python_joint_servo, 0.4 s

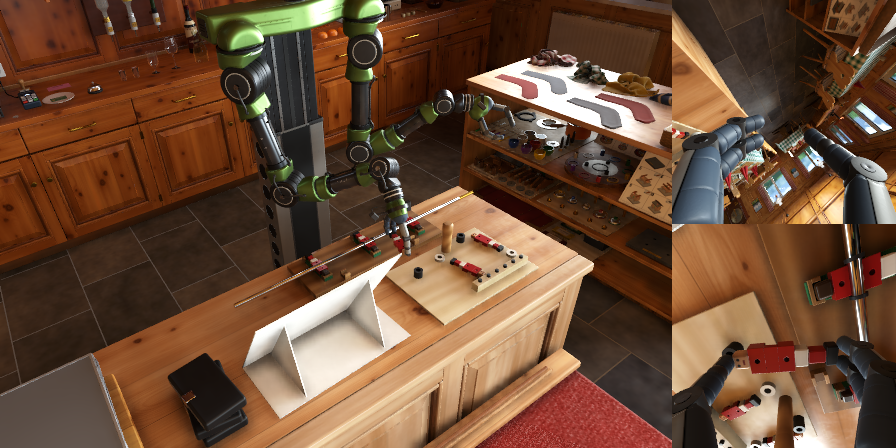R joints -38 8 107 -31 -85 -131, 494 27 959, 6 5 -100, -96 27 -4, 111, tips 0 -64 146, 12 65 147, -12 64 147. L joints 51 -10 137 2 -38 -151, 422 566 1143, 72 36 -58, 14 76 64, 43, tips 0 31 146, 12 -30 147, -12 -29 147. Torso joints 690. Base. Camera 1492 -835 1967, -69 44 -58, 57 82 -6
right.servo_j([-0.656, 0.147, 1.868, -0.538, -1.484, -2.292])
right.gripper.move(0.111)
right.move_thumb(0.000, -0.064, 0.146)
right.move_index(0.012, 0.065, 0.147)
right.move_middle(-0.012, 0.064, 0.147)
left.servo_j([0.891, -0.177, 2.383, 0.030, -0.671, -2.643])
left.gripper.move(0.043)
left.move_thumb(0.000, 0.031, 0.146)
left.move_index(0.012, -0.030, 0.147)
left.move_middle(-0.012, -0.029, 0.147)
torso.move(0.690)
base.move(0.000, 0.000, 0.000)

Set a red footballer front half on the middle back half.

right.servo_j([-0.747, -0.060, 2.158, -0.478, -1.559, -2.465])
right.gripper.move(0.096)
right.move_thumb(0.000, -0.053, 0.148)
right.move_index(0.012, 0.054, 0.149)
right.move_middle(-0.012, 0.054, 0.149)
left.servo_j([0.890, -0.176, 2.382, 0.027, -0.671, -2.641])
left.move_middle(-0.012, -0.030, 0.146)
